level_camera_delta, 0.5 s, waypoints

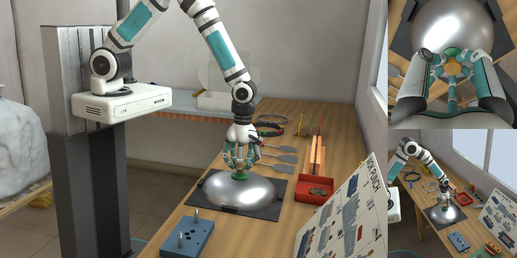R 161 480 1106, 0 100 0, -87 0 49, 35, tips 0 -25 145, 24 -8 145, 15 21 145, -15 20 145, -24 -8 145. Base. Camera 578, 0 31 95, 100 -1 0

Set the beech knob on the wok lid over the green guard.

R500503499500556500485t500523487i467510478m480471477r520472478l533510477 B500500500
